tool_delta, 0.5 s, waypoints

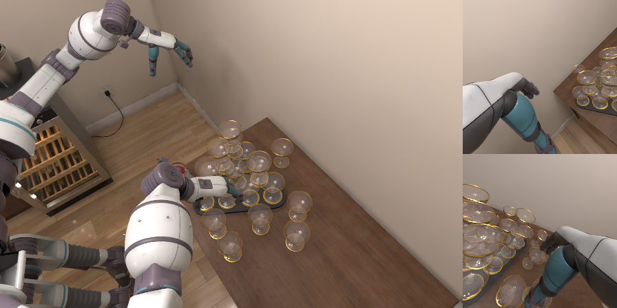R -143 883 440, 1 100 -1, 97 -1 24, 110, tips 22 -7 153, 30 123 155, 6 123 155. L -306 717 926, 0 100 0, -96 0 -29, 119, tips 21 13 152, 30 -130 154, 6 -130 154. Camera 1123, -9 81 58, 99 11 0

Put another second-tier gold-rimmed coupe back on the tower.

R415502582500501473499t500500500i500500500m500500500 L500500500500500500500
